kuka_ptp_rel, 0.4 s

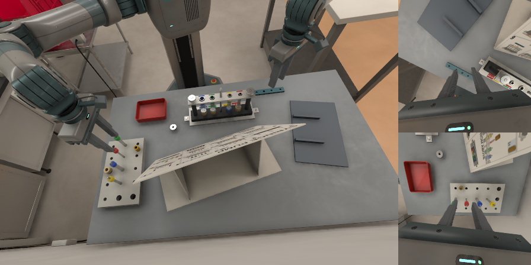R joints 110 52 -99 85 -79 97 -36, 647 -407 150, 0 0 -100, 93 -38 0, 44. L joints 102 40 -89 100 100 -97 -96, 608 212 124, 0 1 -100, 40 -92 -1, 42. Torso joints 574. Camera 992 -162 659, -47 6 -88, 32 94 -10

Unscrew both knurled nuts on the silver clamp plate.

R: PTP_REL {A1 4.57, A2 -4.70, A3 -4.13, A4 7.44, A5 4.80, A6 -3.52, A7 47.09}
L: PTP_REL {A1 1.51, A2 -9.26, A3 3.50, A4 -6.79, A5 1.88, A6 -3.58, A7 -27.58}
